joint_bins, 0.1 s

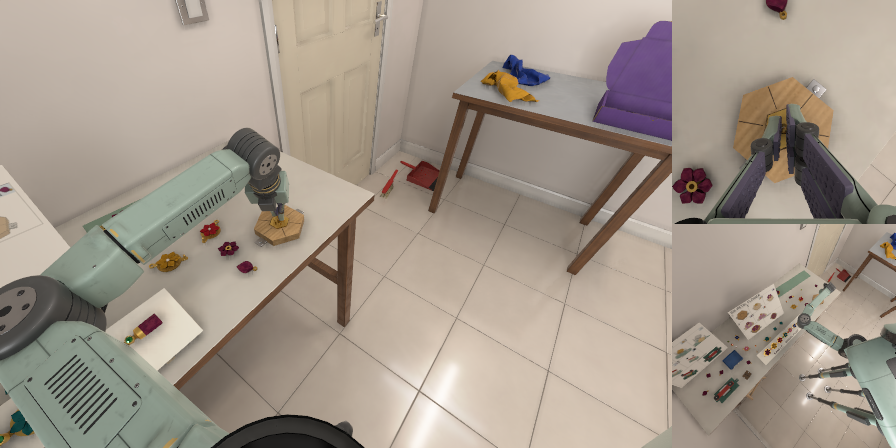R joints -43 87 83 104 107 79 -42, 809 -116 59, 38 -15 -91, -35 -94 0, 5. Torso joints 617. Base. Camera 231 -32 569, 66 -28 -70, -39 -92 0

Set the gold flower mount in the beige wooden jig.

128 128 128 128 128 128 128 40 128 128 128 128
